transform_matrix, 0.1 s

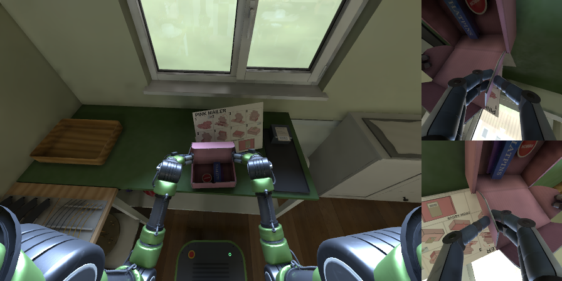R 543 -128 174, 60 49 -63, -41 87 29, 0, tips 0 -10 144, 12 5 145, -12 7 145. L 534 109 173, 63 -46 -63, 35 89 -29, 0, tips 0 10 144, 12 -4 145, -12 -8 146. Base. Head 0 52. Camera 107 0 855, 61 0 -79, 0 -100 0
right matrix: -0.689 -0.407 0.600 0.543 -0.083 0.867 0.492 -0.128 -0.720 0.289 -0.631 0.174; gripper: 0.000; thumb: 0.000 -0.010 0.144; index: 0.012 0.005 0.145; middle: -0.012 0.007 0.145
left matrix: -0.691 0.353 0.630 0.534 0.038 0.889 -0.455 0.109 -0.721 -0.291 -0.629 0.173; gripper: 0.000; thumb: 0.000 0.010 0.144; index: 0.012 -0.004 0.145; middle: -0.012 -0.008 0.146
base: 0.000 0.000 0.000
head: 0.001 0.909

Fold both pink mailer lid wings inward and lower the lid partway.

right matrix: -0.690 -0.303 0.657 0.538 0.055 0.883 0.465 -0.116 -0.721 0.357 -0.593 0.173; thumb: 0.000 -0.003 0.141; index: 0.012 -0.002 0.142; middle: -0.012 0.005 0.144
left matrix: -0.690 0.278 0.668 0.535 -0.075 0.890 -0.449 0.096 -0.719 -0.360 -0.594 0.173; thumb: 0.000 0.002 0.141; index: 0.012 0.002 0.141; middle: -0.012 -0.002 0.144
